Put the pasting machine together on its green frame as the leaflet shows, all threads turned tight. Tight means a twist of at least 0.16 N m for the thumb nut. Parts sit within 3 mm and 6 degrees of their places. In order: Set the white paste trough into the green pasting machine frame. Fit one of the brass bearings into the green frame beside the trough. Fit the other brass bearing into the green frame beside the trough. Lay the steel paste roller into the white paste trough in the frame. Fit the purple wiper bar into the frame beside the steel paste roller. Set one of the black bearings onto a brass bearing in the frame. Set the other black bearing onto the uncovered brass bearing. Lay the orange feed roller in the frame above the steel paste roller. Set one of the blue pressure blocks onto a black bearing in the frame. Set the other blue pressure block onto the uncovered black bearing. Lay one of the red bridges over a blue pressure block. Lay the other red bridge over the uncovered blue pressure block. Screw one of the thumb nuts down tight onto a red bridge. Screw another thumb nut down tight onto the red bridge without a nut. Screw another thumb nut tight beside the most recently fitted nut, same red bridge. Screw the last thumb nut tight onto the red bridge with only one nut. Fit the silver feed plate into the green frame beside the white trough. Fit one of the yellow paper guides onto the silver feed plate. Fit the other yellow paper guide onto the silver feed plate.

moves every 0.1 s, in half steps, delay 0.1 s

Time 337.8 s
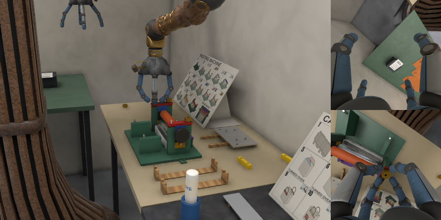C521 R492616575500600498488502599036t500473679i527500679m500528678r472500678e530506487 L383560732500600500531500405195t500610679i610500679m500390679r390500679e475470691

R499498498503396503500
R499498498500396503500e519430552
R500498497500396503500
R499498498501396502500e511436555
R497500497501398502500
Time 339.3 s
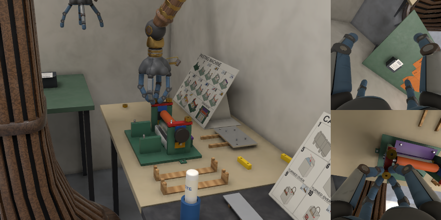C521 R492616575500600499476499403024t500480679i523500679m500523679r478500679e533461530 L383560732500600500531500405195t500610679i610500679m500390679r390500679e475470691

R500502494502556499500t500501499i497500499m500497499r502500499
R500502497502576499500t500505497i491500496m500490496r507500496
R502500499500590500500t500510495i486500493m500486493r512499493
R500500497500600500500t500511494i485500492m500485492r514499492
R500500497500604500500
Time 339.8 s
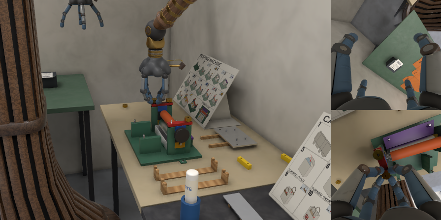C521 R492616575500600500423500436022t500480678i521501678m500522678r480501679e536474513 L383560732500600500531500405195t500610679i610500679m500390679r390500679e475470691

R500498497500604500500t500510495i486499493e494566436
R499498498502604499500
R499500498502604499500r514498492e486566445
R499500498500604500500
R499498498500604500500
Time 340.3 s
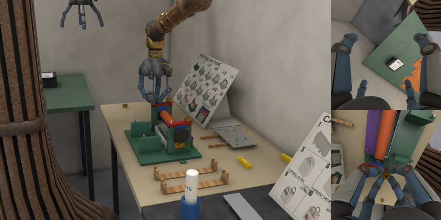C521 R493616575500600500405500531021t500481678i521501678m500521678r480501678e534493495 L383559732500600500531500405195t500610679i610500679m500390679r390500679e475470691

R499498498502604499500
R499498498502604499500e470572454
R499498498500604500500
R499500498500602500500
R499498498502602499500
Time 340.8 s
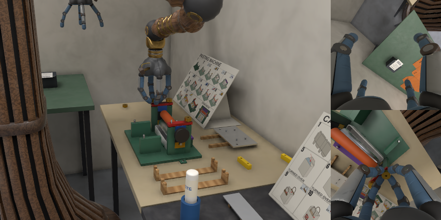C521 R492616575500600500476500597021t500480679i521500679m500521678r480500678e526513482 L383559732500600500531500405195t500610679i610500679m500390679r390500679e475470691

R499498498502604499500e452574467
R499500498500604500500
R499498498500602500500
R499498498502594499500e454558484
R499498498502584499500e466540492
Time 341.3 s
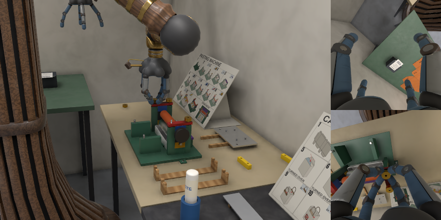C521 R492616575499600500568500573021t500480679i521500679m500521678r480500678e511535473 L383560732500600500531500405195t500610679i610500679m500390679r390500679e475470691

R500498500500584500500
R502498499500594500500
R499498498500602497500m500488494r513499493e429572498
R499498498500604497500
R500498497500604500500
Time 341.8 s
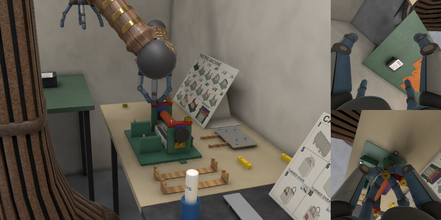C521 R492616575500600501600500491021t500480679i521500678m499520678r480499678e496552470 L383559732500600500531500405195t500610679i610500679m500390679r390500679e475470691

R500498497500604500500e417568517
R500498497499602498500
R500498497499602498500
R500498497499604498500t500506497i493500496m500493497r508499496e411554538
R500498497499604498500t500501500i499500500m500499500r501500500
